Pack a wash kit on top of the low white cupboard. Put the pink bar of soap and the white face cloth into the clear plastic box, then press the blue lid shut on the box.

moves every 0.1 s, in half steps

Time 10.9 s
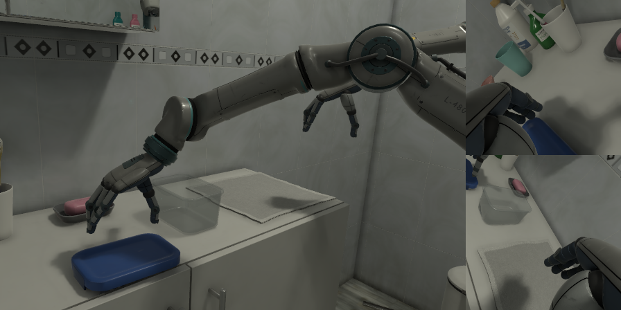C513 R562532474501600500403501524093t515490622i521603619m504605623r487605619l472601598e670474493 L453569412497600500594503535093t515510622i521397619m504395623r488394619l472398598e555492393

L480498539501536502500
L479496537501536502500
L481494536501536502500
L482496538502536503500
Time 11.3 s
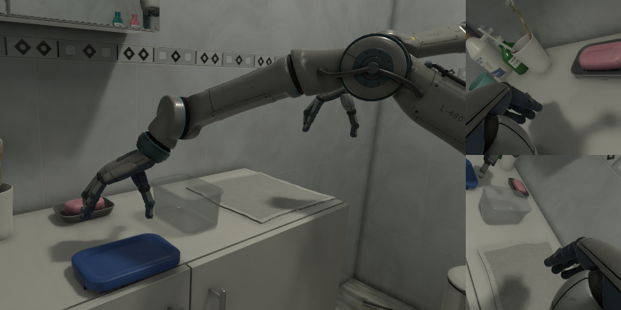C513 R562532474501600500403501524093t515490622i521603619m504605623r487605619l472601598e670474493 L449568420496600501600504508093t515510622i521397619m504395623r488394619l472398598e552495389

L481496536502536503500
L481496536499536503500
L481496536499534503500
L482496533501534502500
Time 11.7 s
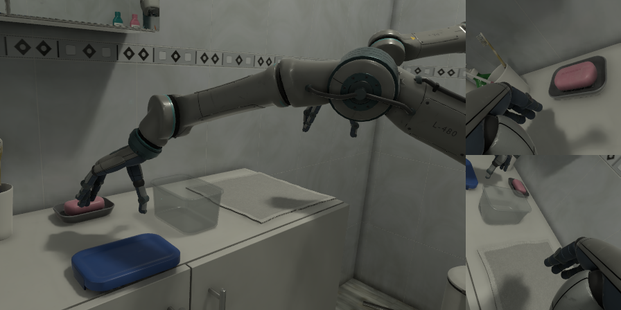C513 R562532474501600500403501524093t515490622i521603619m504605623r487605619l472601598e670474493 L445567428494600501598506481093t515510622i521397619m504395623r488394619l472398598e547501385

L483496530501532502500
L486496524501524502500
L489498518501516502500
L494500510501510502500
